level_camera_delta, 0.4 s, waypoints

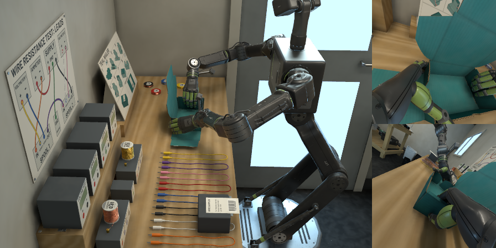R 40 1023 1843, -2 96 -30, -9 -30 -95, 4, tips 15 37 123, 21 56 124, 4 56 124, -12 57 121, -28 60 110. L 7 1009 1655, 10 56 82, 98 -21 2, 96, tips 28 37 107, 22 -129 109, 4 -128 111, -12 -122 112, -28 -119 91. Base. Camera 1051, 0 53 85, 100 0 0

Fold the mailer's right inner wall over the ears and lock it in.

R500505499471501503496t501517494i499492497m500496499r500499500l501498499 L501514498499499502500t487497503i500503502m500502501r499500500l499501501 B500500500
